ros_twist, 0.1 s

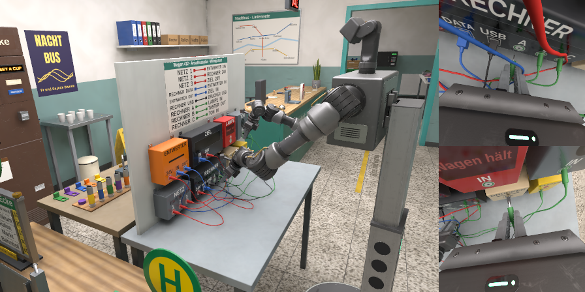R 698 -104 1109, 45 -7 -89, 14 -98 15, 10. L 685 147 922, 61 3 -79, 15 -99 7, 10. Base. Camera -221 1338 1622, 58 -75 -32, -80 -61 -3

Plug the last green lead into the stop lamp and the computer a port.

right_twist: {linear: {x: 0.000, y: 0.000, z: 0.000}, angular: {x: 0.00, y: 0.00, z: 0.00}}
right_gripper: {position: 0.000}
left_twist: {linear: {x: 0.046, y: -0.006, z: -0.009}, angular: {x: 0.00, y: 0.00, z: 0.00}}
left_gripper: {position: 0.000}
cmd_vel: {linear: {x: 0.000, y: 0.000}, angular: {z: 0.00}}
